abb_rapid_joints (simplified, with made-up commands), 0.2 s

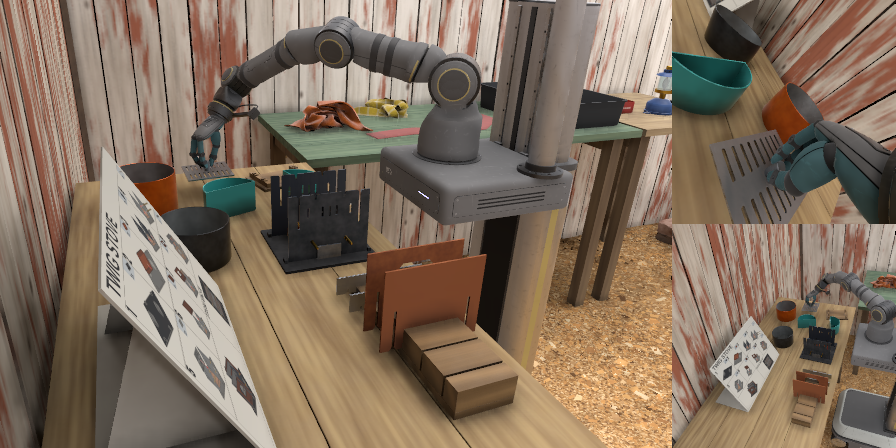R joints 36 69 -22 52 69 65 -104, 536 -322 73, 6 4 -100, 88 47 7, 6, tips 12 27 104, 19 46 105, 3 44 105. Torso joints 586. Base. Camera 717 997 497, -34 -85 -41, -93 36 3
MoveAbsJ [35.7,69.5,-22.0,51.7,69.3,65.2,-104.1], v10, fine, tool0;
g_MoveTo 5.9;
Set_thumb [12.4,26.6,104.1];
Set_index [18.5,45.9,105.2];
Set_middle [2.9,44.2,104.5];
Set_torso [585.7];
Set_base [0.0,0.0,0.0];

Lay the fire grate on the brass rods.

MoveAbsJ [35.7,69.4,-22.0,51.7,69.3,65.3,-104.1], v10, fine, tool0;
g_MoveTo 0.0;
Set_thumb [13.3,37.9,100.4];
Set_index [17.5,38.3,102.2];
Set_middle [3.3,41.0,102.9];
Set_base [-0.1,0.1,0.0];
